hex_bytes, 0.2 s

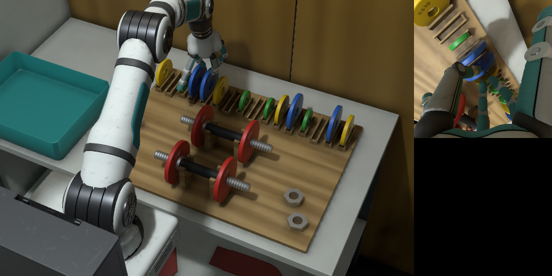R -36 1208 1433, 9 98 18, 89 0 -46, 23, tips 0 -19 146, 113 -37 129, 11 16 146, -11 15 146, -113 -37 129. Base. Camera 1354, -2 73 69, 100 3 0

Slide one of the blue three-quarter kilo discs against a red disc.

7D47F689B7F78157E1DD480080C800800800800800800800800800800800800800800800800
